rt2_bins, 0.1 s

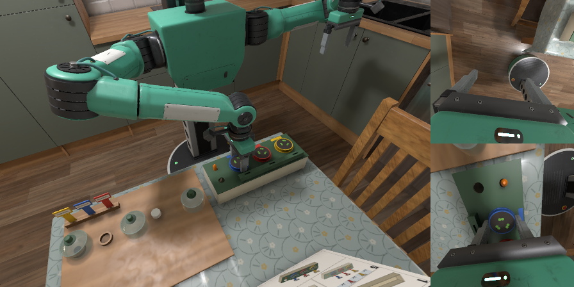R 511 -69 84, 0 0 -100, -100 2 0, 57. L 337 442 285, 0 1 -100, 0 -100 -1, 110. Camera 913 -303 635, -66 26 -71, 42 91 -6

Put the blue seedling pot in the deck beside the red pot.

0 128 128 128 128 128 128 100 128 128 128 128 128 128 0
